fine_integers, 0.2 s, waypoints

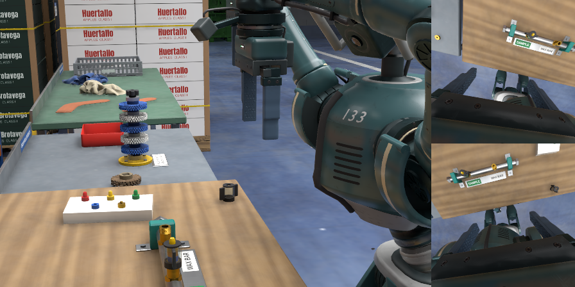R 271 -96 381, 0 0 -100, 0 -100 0, 110. L 311 167 329, 0 0 -100, 0 -100 0, 110. Base. Camera 520 991 512, -17 -95 -25, -98 18 -1
27144,-9588,38074,-31397,-3,-11,11000,31055,16665,32871,31404,34,3,11000,0,0,0

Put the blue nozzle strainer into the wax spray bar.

27441,-9799,37869,-31397,-7,-13,11000,31077,16696,32856,31406,38,-1,11000,13,14,1
